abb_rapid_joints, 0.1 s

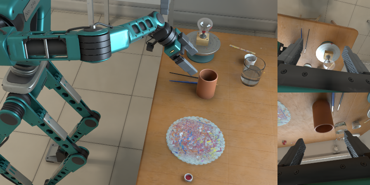R joints 98 0 -114 72 -122 58 -93, 618 52 158, 69 4 -72, -5 100 0, 94. L joints 105 43 -92 87 -79 98 -135, 497 224 270, 0 0 -100, 0 100 0, 94. Torso joints 133. Camera 598 -942 1039, -12 67 -73, 99 17 0
T_ROB_R: MoveAbsJ [97.7,-0.2,-113.9,72.1,-121.9,58.5,-93.3], vmax, fine, tool0;
T_ROB_R: g_MoveTo 94.0;
T_ROB_L: MoveAbsJ [105.1,42.6,-92.4,87.4,-79.2,98.3,-134.7], vmax, fine, tool0;
T_ROB_L: g_MoveTo 94.0;
Set_torso [133.4];

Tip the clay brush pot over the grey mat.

T_ROB_R: MoveAbsJ [97.6,-0.1,-113.9,72.3,-122.1,58.2,-93.3], vmax, fine, tool0;
